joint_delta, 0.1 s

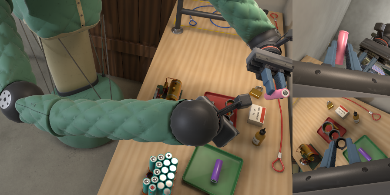R joints 75 5 -49 60 -85 89 -43, 939 169 227, -20 69 -69, 98 12 -17, 24. L joints 127 -13 146 98 -37 -90 61, 963 290 296, 79 -61 4, -60 -76 24, 20. Torso joints 573. Camera 1182 -188 777, -56 31 -77, 48 88 0

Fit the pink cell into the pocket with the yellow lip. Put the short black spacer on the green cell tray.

R544440490391492498471476 L474526502472540377435480 T501
